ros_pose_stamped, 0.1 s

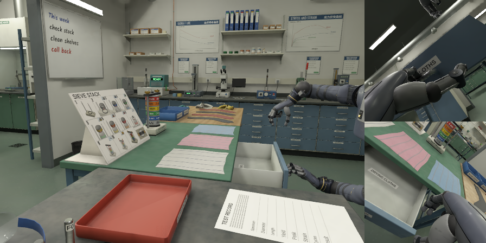R 454 -180 902, 0 0 -100, 100 -2 0, 50, tips 15 14 124, 23 79 126, 6 79 126, -10 40 66, -21 39 59. L 419 0 657, 92 1 -39, -39 0 -92, 42, tips 109 -33 67, 23 -90 112, 5 -89 112, -13 -87 113, -31 -101 104. Base. Camera 621 1261 1150, 26 -95 -18, -97 -26 1
right_pose: {position: {x: 0.4536, y: -0.1805, z: 0.9021}, orientation: {x: -0.715, y: -0.699, z: 0.002, w: 0.002}}
right_gripper: {position: 0.0501}
right_thumb: {thumb_x: 0.0146, thumb_y: 0.0142, thumb_z: 0.1241}
right_index: {index_x: 0.0234, index_y: 0.0793, index_z: 0.1257}
right_middle: {middle_x: 0.0060, middle_y: 0.0795, middle_z: 0.1256}
right_ring: {ring_x: -0.0097, ring_y: 0.0405, ring_z: 0.0661}
right_little: {little_x: -0.0215, little_y: 0.0393, little_z: 0.0594}
left_pose: {position: {x: 0.4194, y: 0.0003, z: 0.6573}, orientation: {x: -0.589, y: 0.589, z: -0.389, w: 0.393}}
left_gripper: {position: 0.0420}
left_thumb: {thumb_x: 0.1089, thumb_y: -0.0325, thumb_z: 0.0668}
left_index: {index_x: 0.0234, index_y: -0.0898, index_z: 0.1121}
left_middle: {middle_x: 0.0045, middle_y: -0.0892, middle_z: 0.1116}
left_ring: {ring_x: -0.0133, ring_y: -0.0873, ring_z: 0.1128}
left_little: {little_x: -0.0313, little_y: -0.1009, little_z: 0.1039}
base: {forward: 0.0000, left: 0.0000, turn_left: 0.000}

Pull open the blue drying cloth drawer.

right_pose: {position: {x: 0.4526, y: -0.1803, z: 0.9027}, orientation: {x: -0.715, y: -0.699, z: 0.001, w: 0.001}}
right_gripper: {position: 0.0505}
right_thumb: {thumb_x: 0.0144, thumb_y: 0.0141, thumb_z: 0.1244}
right_index: {index_x: 0.0238, index_y: 0.0800, index_z: 0.1251}
right_middle: {middle_x: 0.0059, middle_y: 0.0794, middle_z: 0.1256}
right_ring: {ring_x: -0.0097, ring_y: 0.0405, ring_z: 0.0662}
right_little: {little_x: -0.0209, little_y: 0.0391, little_z: 0.0586}
left_pose: {position: {x: 0.4070, y: 0.0010, z: 0.6554}, orientation: {x: -0.588, y: 0.584, z: -0.395, w: 0.397}}
left_gripper: {position: 0.0396}
left_thumb: {thumb_x: 0.1089, thumb_y: -0.0329, thumb_z: 0.0669}
left_index: {index_x: 0.0226, index_y: -0.0857, index_z: 0.1113}
left_middle: {middle_x: 0.0046, middle_y: -0.0899, middle_z: 0.1107}
left_ring: {ring_x: -0.0131, ring_y: -0.0820, ring_z: 0.1122}
left_little: {little_x: -0.0310, little_y: -0.0988, little_z: 0.1050}
